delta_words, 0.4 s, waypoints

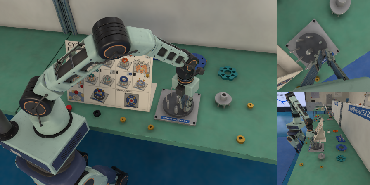R 130 955 783, 5 100 6, 78 0 -63, 15. Base. Camera 1024, -6 74 67, 100 8 0

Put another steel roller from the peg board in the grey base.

R right 0 open 10
